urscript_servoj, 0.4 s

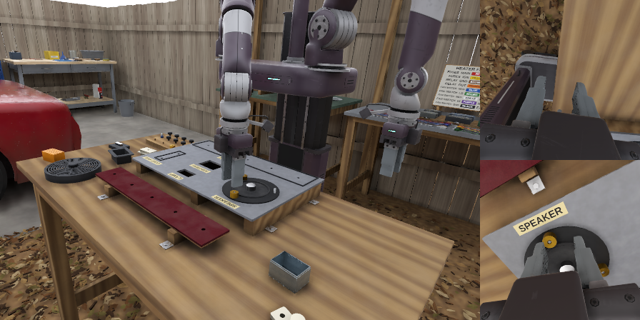R joints -45 59 26 61 0 34 60, 398 153 98, 0 -1 -100, -26 -97 0, 38. L joints 80 17 58 105 21 0 -15, 103 432 133, 0 0 -100, 100 -6 0, 38. Torso joints 894. Base. Camera 913 643 413, -69 -63 -35, -68 73 5
servoj([-0.7894, 1.0343, 0.4506, 1.0602, -0.0049, 0.5973, 1.0514]) # right
rq_move(153) # right
servoj([1.3968, 0.2908, 1.0095, 1.8370, 0.3661, 0.0003, -0.2532]) # left
rq_move(151) # left
set_torso([0.894])
set_base([0.000, 0.000, 0.0000])

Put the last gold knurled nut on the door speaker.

servoj([-0.6799, 0.7649, 0.6565, 1.3884, -0.0179, 0.3352, 0.6775]) # right
servoj([1.3970, 0.2921, 1.0080, 1.8366, 0.3660, 0.0007, -0.2533]) # left
set_base([0.000, 0.000, 0.0002])
